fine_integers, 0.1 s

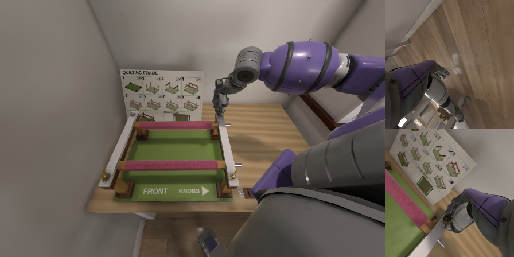R 379 -402 958, -17 8 -98, 90 -40 -19, 19, tips 15 30 124, 23 63 125, 6 64 126, -10 40 66. L -195 246 483, -65 -65 -40, 31 -70 64, 96, tips 15 12 123, 21 -106 124, 4 -106 125, -13 -107 122. Base. Head -40 50. Camera 140 -50 1325, 49 -42 -76, -64 -76 0
37908,-40196,95839,-24946,-16272,1576,1855,1464,2990,12445,2328,6319,12512,616,6369,12568,-978,4035,6612,-19534,24642,48318,21254,173,-9910,9600,1506,1205,12307,2107,-10569,12422,399,-10622,12529,-1252,-10690,12154,0,0,0,-7001,8680

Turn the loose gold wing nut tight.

38113,-40413,95839,-28200,-8955,878,1615,1556,3174,12359,2326,6235,12510,564,6242,12514,-976,4035,6622,-19547,24648,48320,21258,150,-9919,9600,1506,1203,12307,2107,-10569,12422,399,-10622,12529,-1252,-10690,12154,0,-8,-1,-6991,8680
